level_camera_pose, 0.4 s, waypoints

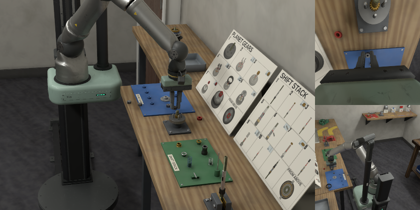R 94 834 1647, 0 100 0, -97 0 -23, 14. Base. Camera 865, 1 45 89, 100 -3 0
R523708662500600500403500477014 B500500500

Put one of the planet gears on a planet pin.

R524692649500600500403500477000
